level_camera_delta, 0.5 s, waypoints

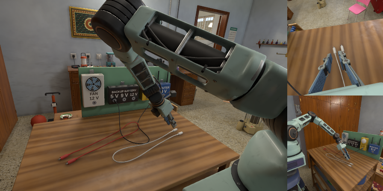R 172 400 719, 48 79 38, 61 1 -79, 26. Base. Camera 470, 2 33 94, 100 -6 0

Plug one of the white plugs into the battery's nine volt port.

R523545523500500500500 B500500500
